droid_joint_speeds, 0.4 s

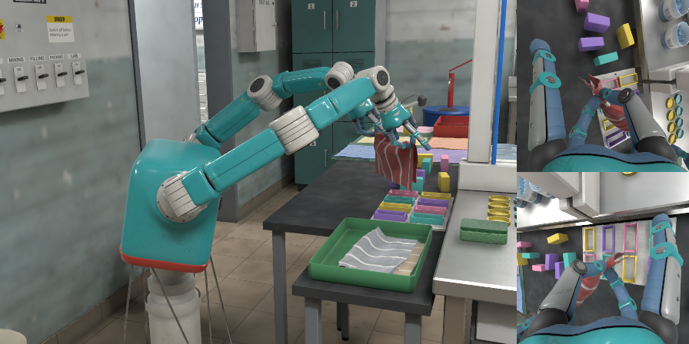R joints 129 43 -87 52 -79 75 26, 700 -145 208, 56 13 -82, -80 -18 -57, 0, tips 0 -2 121, 79 0 120, 0 11 121, -79 0 120. L joints 142 27 -105 49 -72 80 59, 655 58 207, 56 12 -82, 80 16 57, 1, tips 0 2 122, 83 0 119, 0 -12 121, -79 0 121. Torso joints 187. Base. Camera 186 -1631 509, 6 97 -24, 100 -7 -3

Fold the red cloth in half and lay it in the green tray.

[0.00, 0.00, 0.00, 0.00, 0.00, 0.00, 0.00, 1.00, 0.000, 0.000, 0.000, 0.000, 0.000, 0.000, 0.000, 0.000, 0.000, 0.000, 0.000, 0.000, 0.00, 0.00, 0.00, 0.00, 0.00, 0.00, 0.00, 1.00, 0.000, 0.000, 0.000, 0.000, 0.000, 0.000, 0.000, 0.000, 0.000, 0.000, 0.000, 0.000, 0.000, 0.000, 0.000, -0.002]
